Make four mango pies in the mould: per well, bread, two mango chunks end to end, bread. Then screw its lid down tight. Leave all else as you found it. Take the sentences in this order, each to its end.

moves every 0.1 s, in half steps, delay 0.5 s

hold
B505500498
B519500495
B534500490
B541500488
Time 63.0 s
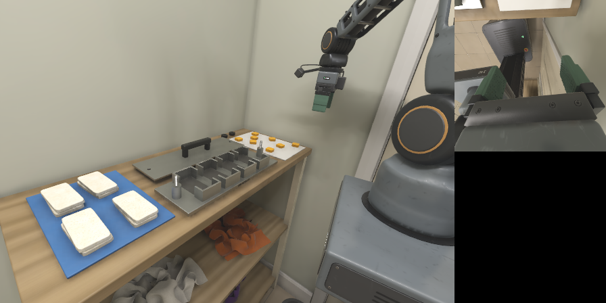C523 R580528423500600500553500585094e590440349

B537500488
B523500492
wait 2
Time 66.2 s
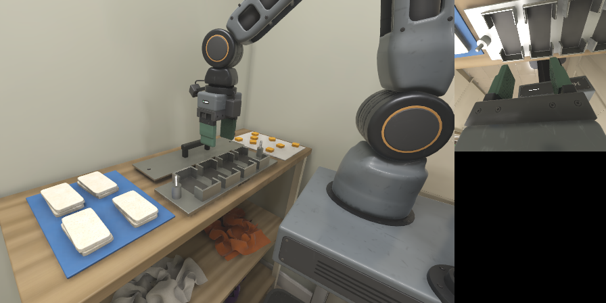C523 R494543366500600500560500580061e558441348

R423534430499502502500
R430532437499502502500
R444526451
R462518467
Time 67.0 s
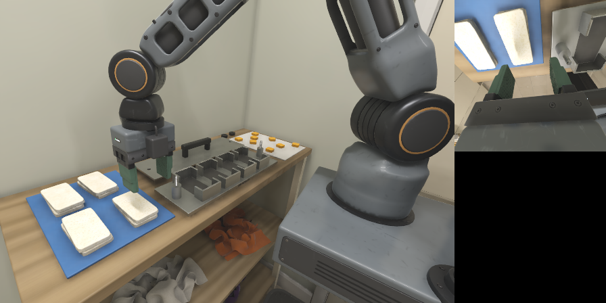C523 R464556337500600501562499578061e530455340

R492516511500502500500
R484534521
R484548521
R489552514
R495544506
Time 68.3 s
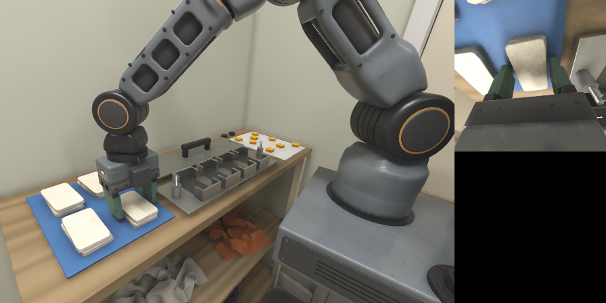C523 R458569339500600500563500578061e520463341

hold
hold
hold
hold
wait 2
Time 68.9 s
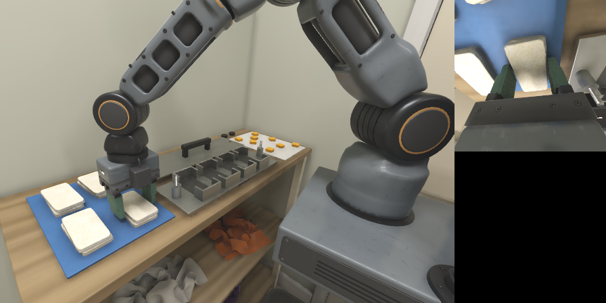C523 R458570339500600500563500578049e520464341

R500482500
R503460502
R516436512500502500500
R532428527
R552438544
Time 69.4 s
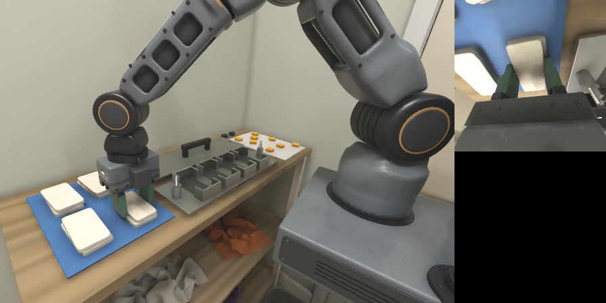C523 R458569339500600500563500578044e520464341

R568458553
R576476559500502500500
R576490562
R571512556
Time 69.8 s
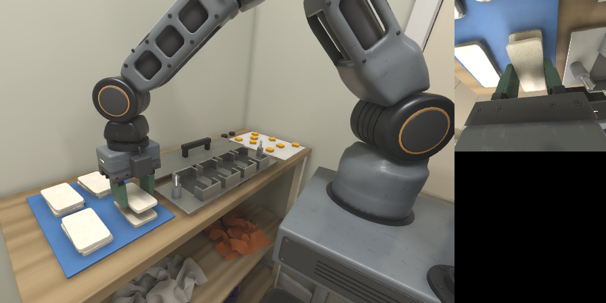C523 R460560341500600500564500577044e527457342

R560528547
R540534533
R524528521
R511518508
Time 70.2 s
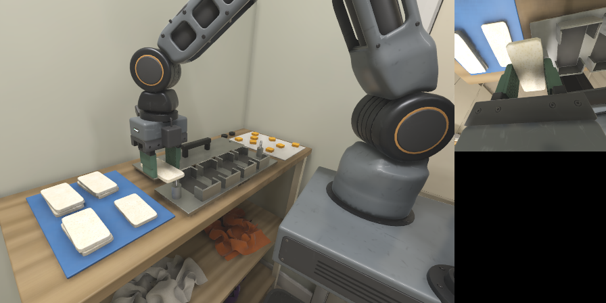C523 R474552352499600500564500576044e540448346

R503506502500502500500
hold
hold
hold
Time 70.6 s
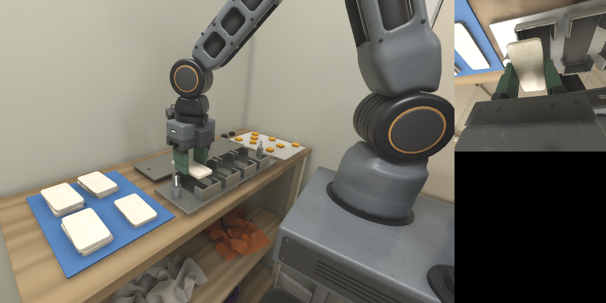C523 R485557361499600500564500576044e542447349

R503512502
R504524505
R504536505501498498500
R502542501
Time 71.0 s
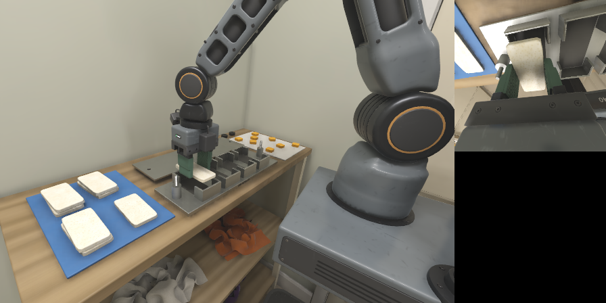C523 R486559361500600500565500576044e542447350

R501538498
R500526500500500500512
R500514500
hold
hold
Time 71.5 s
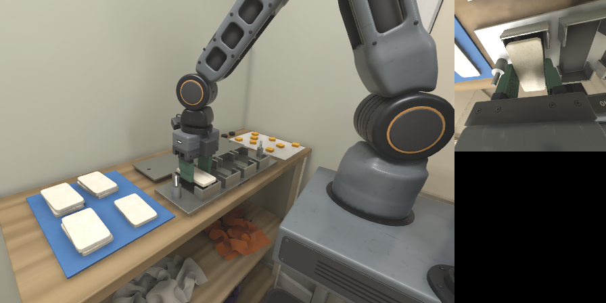C523 R487564362500600500564500577044e538450351

hold
hold
hold
hold
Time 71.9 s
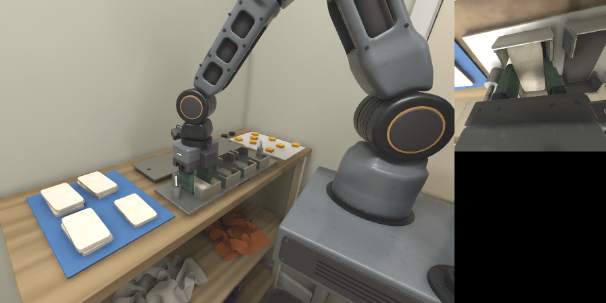C523 R487569362500600500564500577045e535452351

R502474501
R504448505
R522432527
R543432550
R560446573
R570466583500500500485
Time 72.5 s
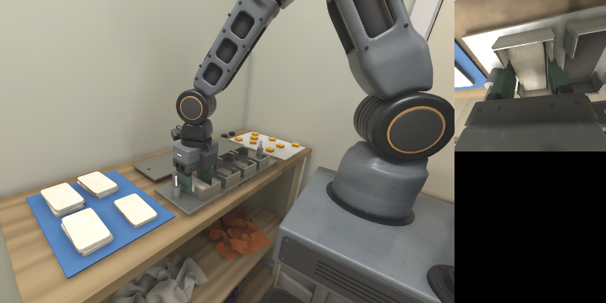C523 R487569362500600500564500577056e536451351

R574482588500498500500
R574490591
R576496592
R577500590501498498500
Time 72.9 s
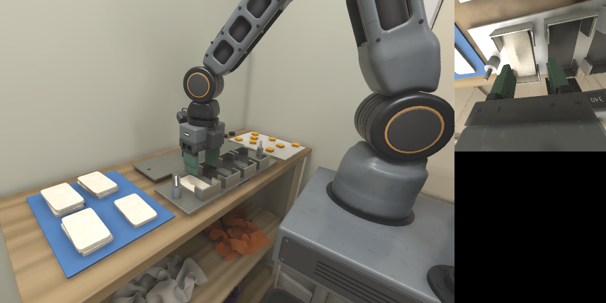C523 R493555369500600500564500577056e550444352

R577500590
R577500590
R576502592
R578502593501498498500
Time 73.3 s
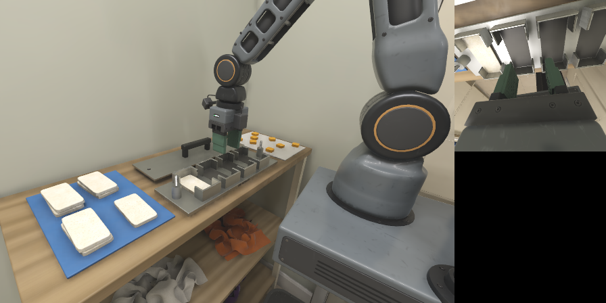C523 R508552387499600500564501577041e559442356

R579502592
R577506590
R570522583
R562538574501498498500
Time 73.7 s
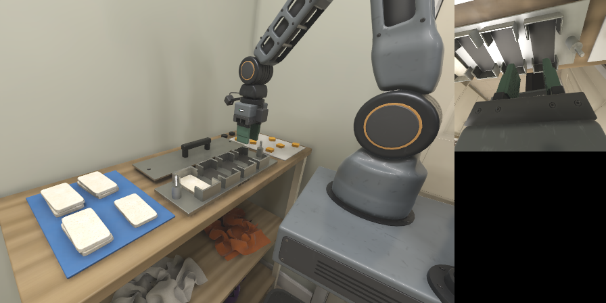C523 R524551405499600500563501578041e563442361

R546542555
R528538533
R511524516
hold
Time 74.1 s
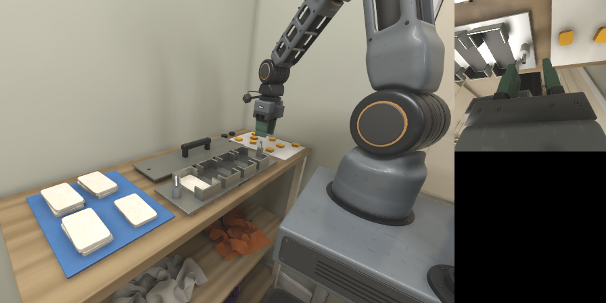C523 R540552424500600500563501578041e565445371

hold
hold
R503516500500498500500
R506532499502496501500
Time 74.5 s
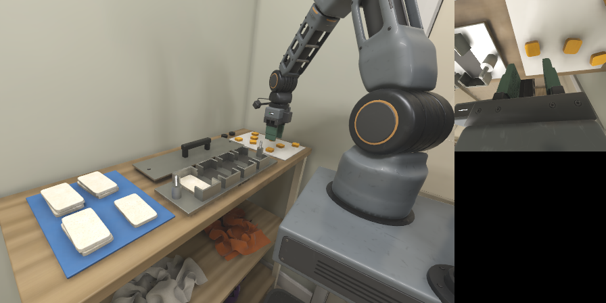C523 R548560434500600499562500579041e566449380

R503544500502496501500
R500542500
R500534500
R502522501
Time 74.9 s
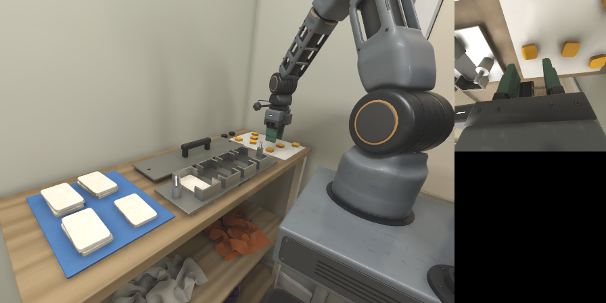C523 R548561434500600500561500579041e566449380

R502510501
R500504500
hold
R500500500500498500485
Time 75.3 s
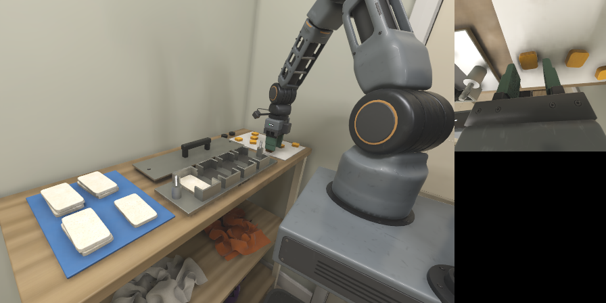C523 R549570434500600500560500580041e564453385

R500500500
hold
hold
hold
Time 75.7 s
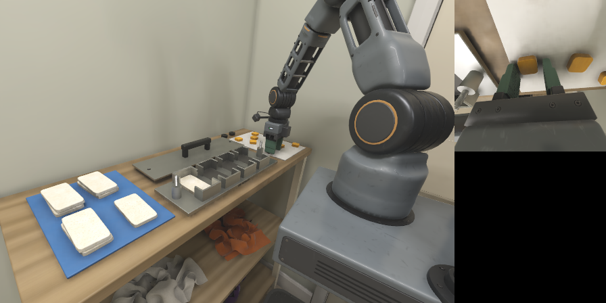C523 R549571434500600501560500580041e564454386

hold
hold
hold
R500478500
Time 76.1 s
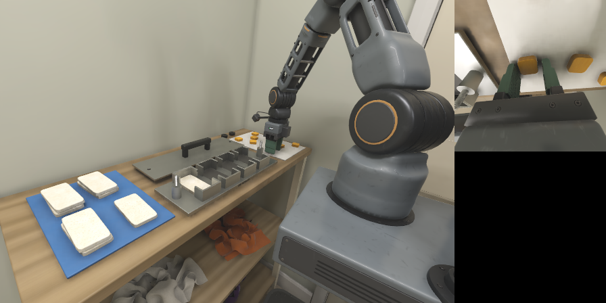C523 R549571434500600501559500581030e564454386

R497454498
R485432484500502500500
R471424466
R452434447
R440454433498502499500
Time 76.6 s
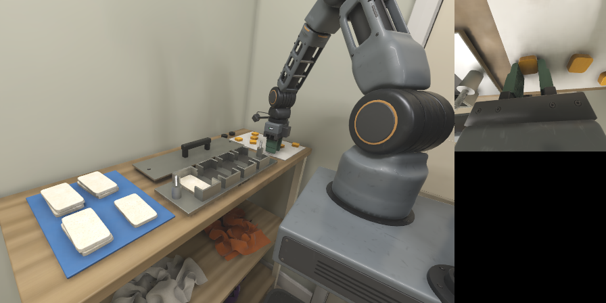C523 R549571434500600500559500581027e564453385

R432472424
R430482423500502500500
R430490420
R428496419499502502500
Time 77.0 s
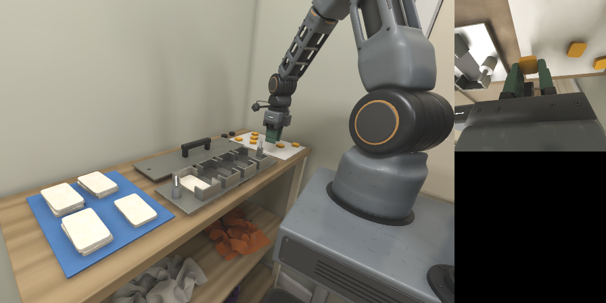C523 R545557429500600501560499580027e565446373

R427500418
R427500420499502502500
R428500419
R428502419497502500500
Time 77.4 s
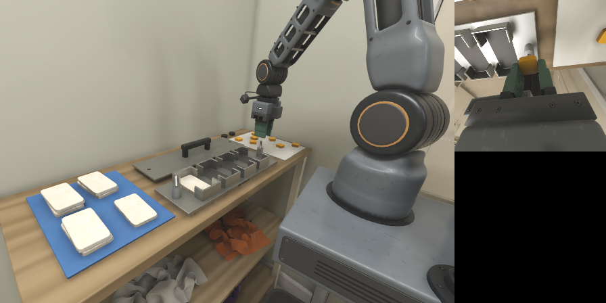C523 R531551414500600501561499579027e563442362

R428504419
R428506419500502500500
R427508418500502500500
R428512419499502502500
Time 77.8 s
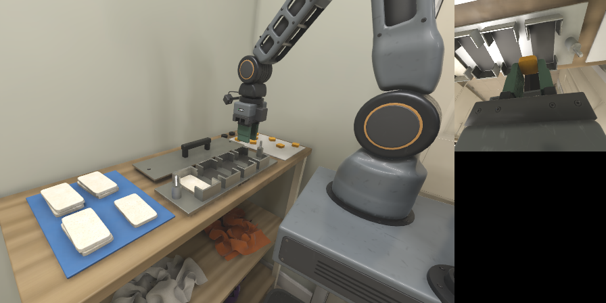C523 R516551397500600501562499578027e560442356

R432520427499502502500
R440526433499502502500
R454528451
R471526468
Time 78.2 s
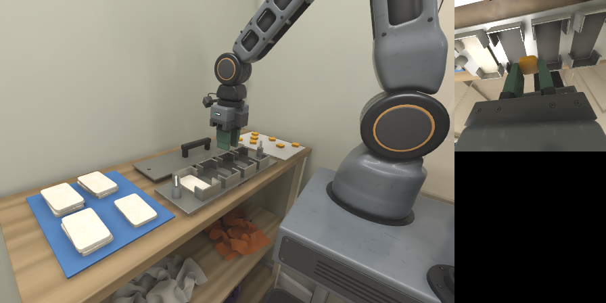C523 R501551380501600501563499578027e554443353

R488516486
R495506496
hold
hold
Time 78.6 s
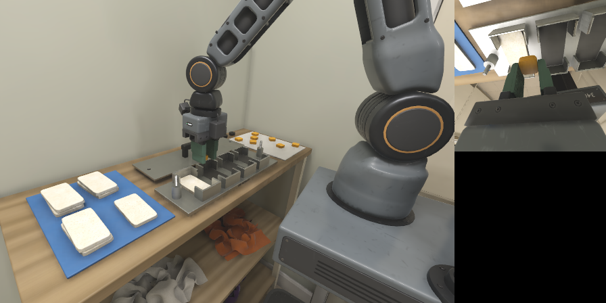C523 R488555365500600501564499577027e544446350

hold
R500510503500502500500
R501522506
R502534504
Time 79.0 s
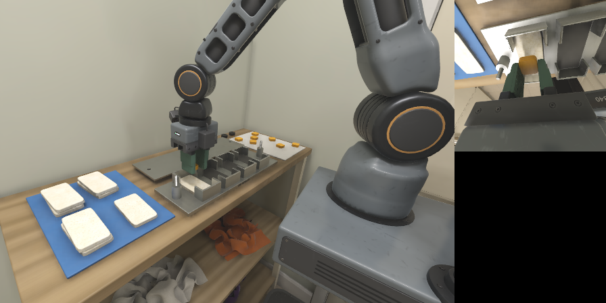C523 R486558363500600501564500577027e542447350

R502540501498500499500
R500534500
R499524502500500500509
R500514500
hold
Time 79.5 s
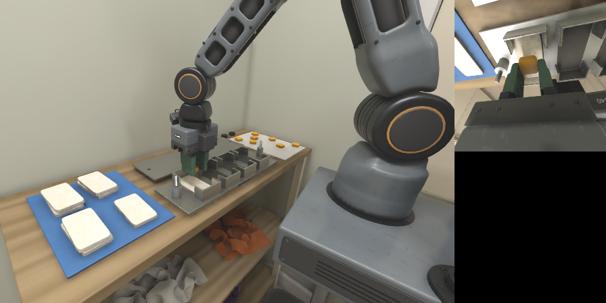C523 R486561363500600501565500576027e540449351

hold
hold
hold
R500476500
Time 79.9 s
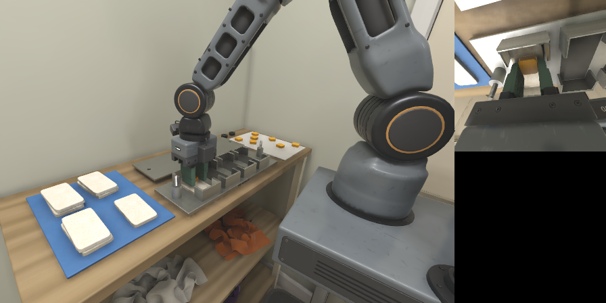C523 R486567364500600500565500576027e536451352

R501452506
R510434527500502500500
R518434553500504500505
R526454579500506500500
R531480596500506500500
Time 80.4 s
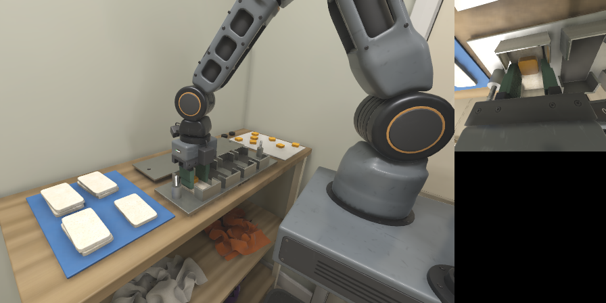C523 R486568363500600500565500576036e537451351

R535496604500506500500
R536500605500504500500
R536502605501504498500
R535502606501506498500
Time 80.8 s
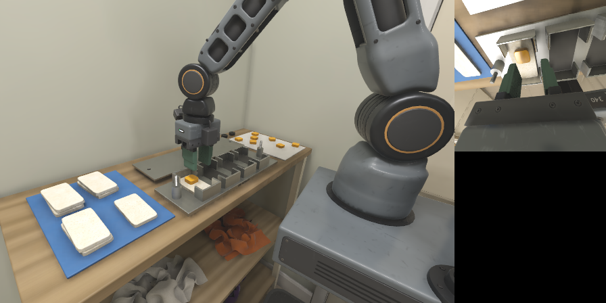C523 R488555371500600500566500575036e546446353

R535502606501506498500
R535502606500506500500
R535502606502506501500
R535502606503504500500
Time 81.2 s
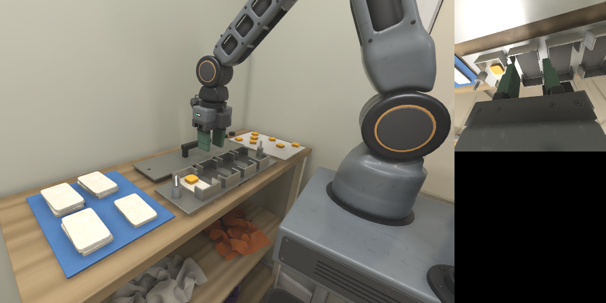C523 R495553392500600500569501572041e548447361

R536504605501504498500
R536504605501506498500
R536508605500506500500
R535512604502506501500
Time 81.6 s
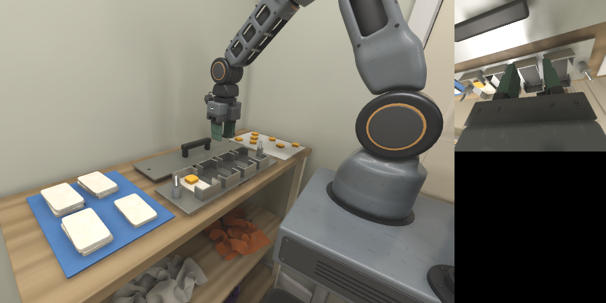C523 R503553414500600499572501569041e549450371

R532520597
R530524587501504498500
R521528566501504498500
R512526541
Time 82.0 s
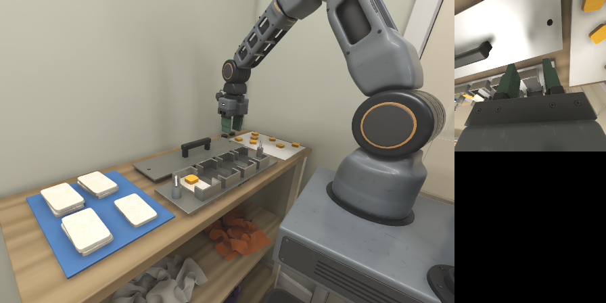C523 R510554436500600500575500566041e550456383

R505516516
R502506504
hold
hold
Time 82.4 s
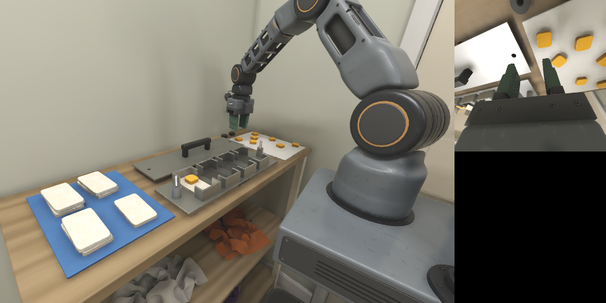C523 R517558455500600499577500564041e550465394

R500516503
R502532504
R502544504
R500544503502502501500
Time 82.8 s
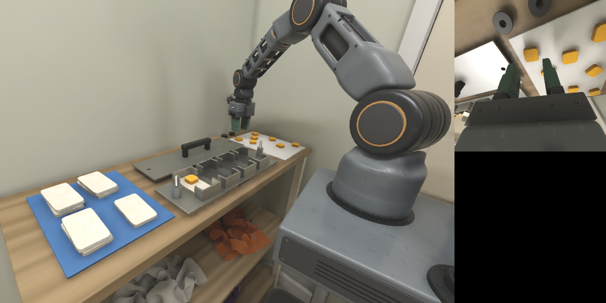C523 R518561459500600500577500563041e550467396

R502536501
R502524501
R500512500
hold
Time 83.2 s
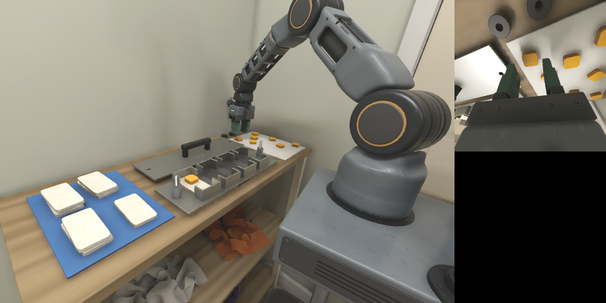C523 R518566460500600500577500563041e550469398

hold
R501498498500500500485
R500500500
hold
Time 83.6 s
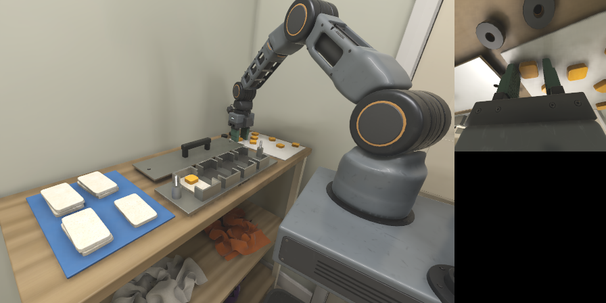C523 R518572460500600500578500563041e549472399

hold
hold
hold
hold
hold
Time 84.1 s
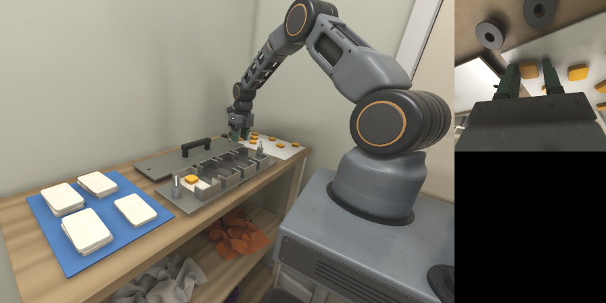C523 R518572460500600501578500563034e549472399

R500478497
R497456488500498500500
R488446459500496500500
R480452427500496500500
R474464408500496500500
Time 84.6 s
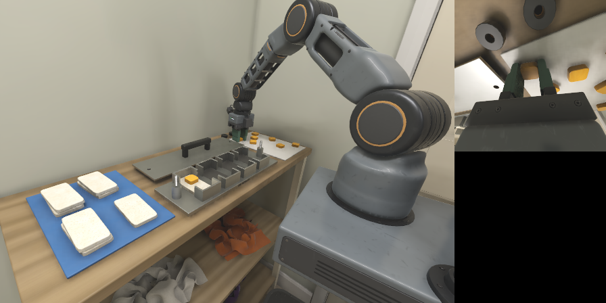C523 R518572460500600501578500563027e549472399

R472476401498494499500
R470488397498494499500
R470492397500494500500
R471496396
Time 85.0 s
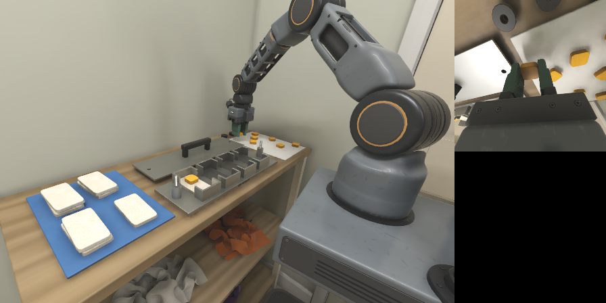C523 R516562452500600501577500564027e550463392

R471498396497496500500
R469500394497494500500
R471500396500494500500
R471500396500494500500
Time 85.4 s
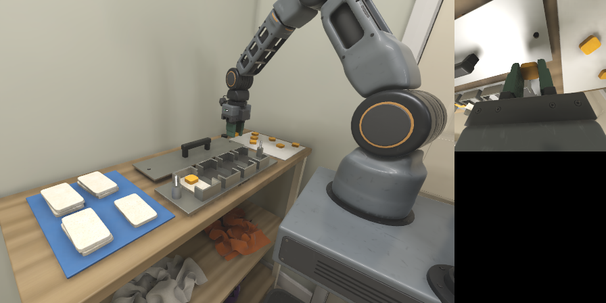C523 R510559430500600501574499567027e549454380

R470500397497494500500
R468500396497494500500
R469500394
R469500394500496500500
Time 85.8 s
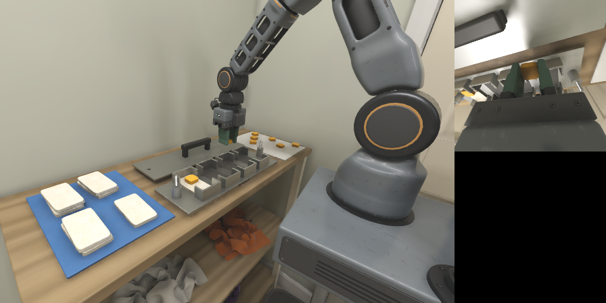C523 R504559408500600501571499570027e548449369

R471500396500494500500
R472500401499494502500
R473500410497496500500
R478500429497496500500
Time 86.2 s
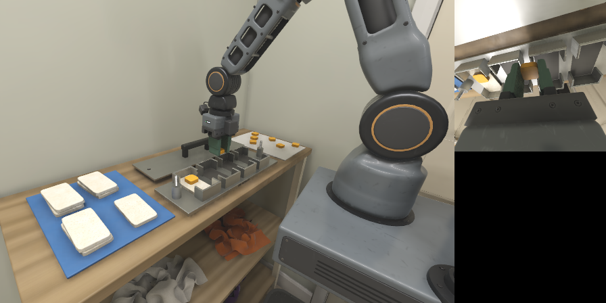C523 R498559387500600501569499573027e547447359

R484500451
R492500477
R498500493
R500500500500500500500
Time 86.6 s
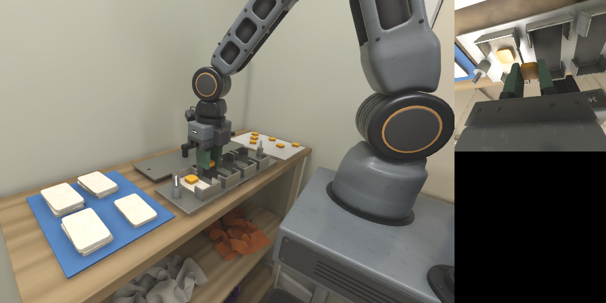C523 R492559366500600501566499575027e546446351

hold
hold
R499514502
R500528500
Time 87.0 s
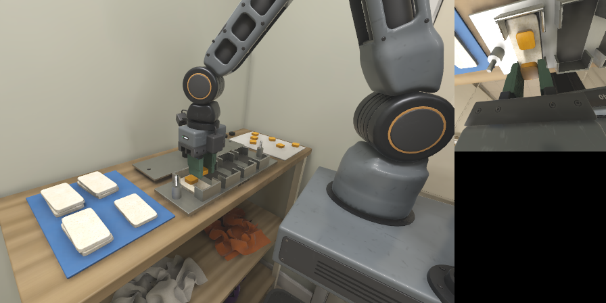C523 R490559360500600500565500576027e545446349

R500536500500498500500
R500534500
R500528500
R500518500500500500504
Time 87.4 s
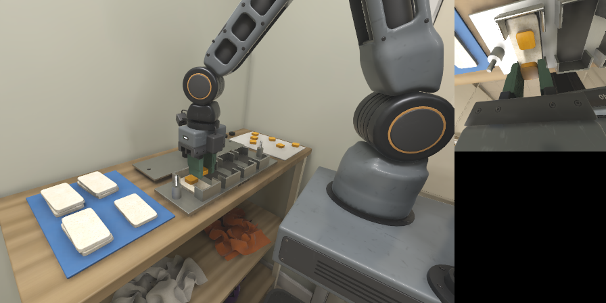C523 R490560360500600500565500576027e544446349

R500508500
R500504500
hold
hold
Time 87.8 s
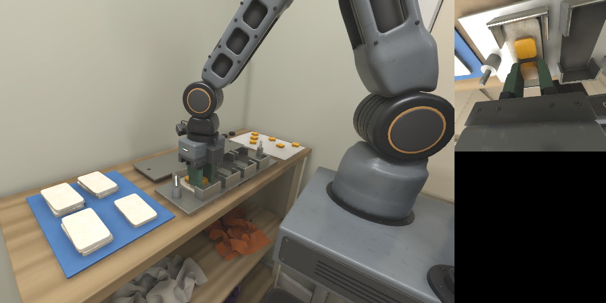C523 R490567360500600500564500576027e539449350

hold
hold
hold
R500478500
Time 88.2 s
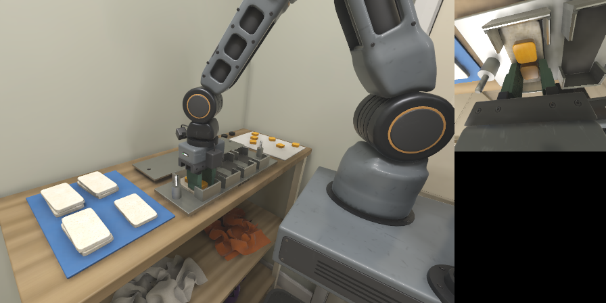C523 R490568360500600500564500576031e538450350

R498452499
R492424494
R479414484500500500530
R453434462
R429468444
R416496435498498499500
R416512435
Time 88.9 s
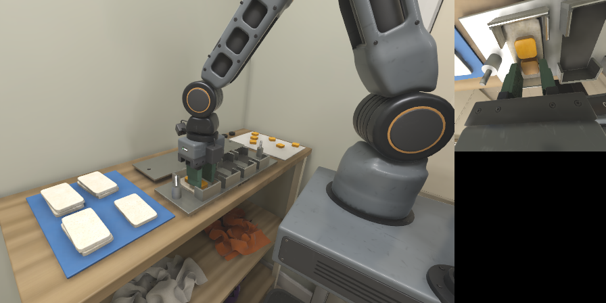C523 R490561359500600500564500576031e544446348

R424524438
R431534446500498500500
R450538460
R470534477
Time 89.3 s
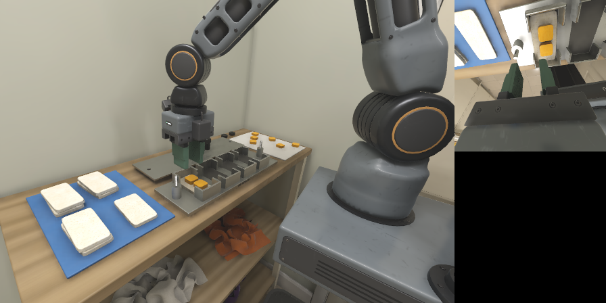C523 R479550351500600501564500577032e542447344

R487520490
hold
R500500500
R500500500
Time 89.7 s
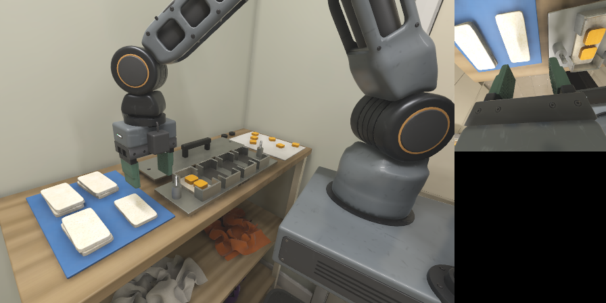C523 R463555339501600501563499578061e529455340

R499504502
R494518508500504500500
R486536515500510500500
R486550515500510500500
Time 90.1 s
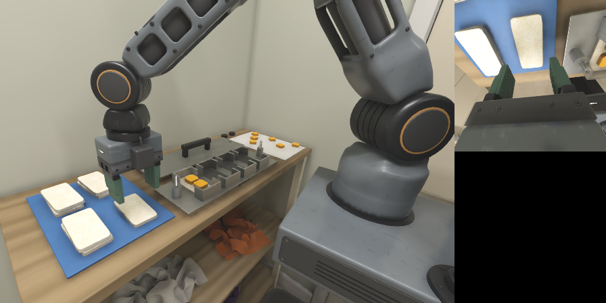C523 R461558337500600500563500578061e527457340

R491554508500508500500
R496544505
R500532503
R502516501
